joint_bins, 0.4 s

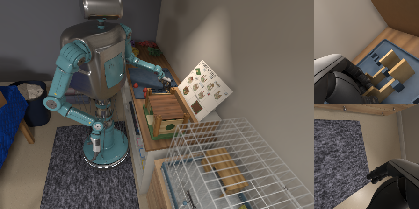R joints -22 22 -16 94 -15 -75 52, 156 -361 732, -53 -18 -83, 74 -57 -35, 96, tips 15 -12 123, 21 106 124, 4 106 125. L joints -11 28 11 91 4 -48 40, 376 502 842, 6 5 -100, -79 -61 -8, 10, tips 15 -34 124, 21 -59 125, 4 -60 125. Torso joints 450. Base. Camera 678 -838 1774, -20 73 -65, 91 38 15

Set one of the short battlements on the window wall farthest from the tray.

128 128 128 128 128 128 128 255 128 128 128 128 128 128 128 128 128 128 128 128 128 128 128 128 1 128 126 128 128 132 128 128 133 128 128 128 128 128
